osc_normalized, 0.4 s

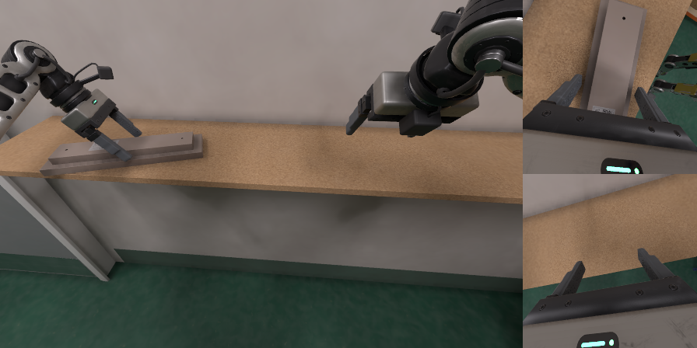R 484 -177 1134, 61 -1 -79, 0 -100 0, 95. L 551 357 1035, 14 -48 -87, -96 -27 0, 95. Camera 124 7 1322, 76 6 -65, 8 -100 0

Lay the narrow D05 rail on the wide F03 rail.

[0.000, 0.000, 0.000, 0.000, 0.000, 0.000, -0.73, -0.006, 0.006, 0.056, 0.000, 0.000, 0.000, -0.73]
